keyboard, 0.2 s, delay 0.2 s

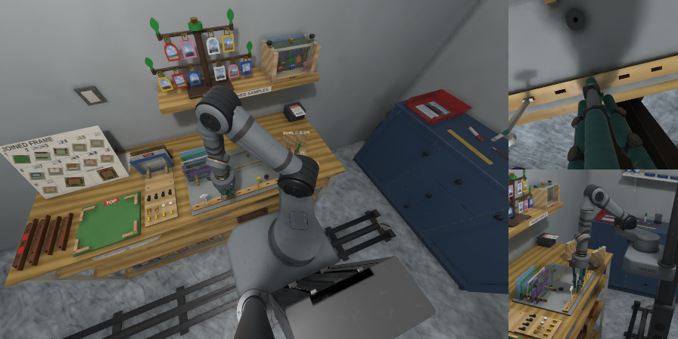R -134 797 362, -1 100 1, 65 0 76, 28. Camera 860, 0 84 54, 100 0 0

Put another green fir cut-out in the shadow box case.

> f1 x28
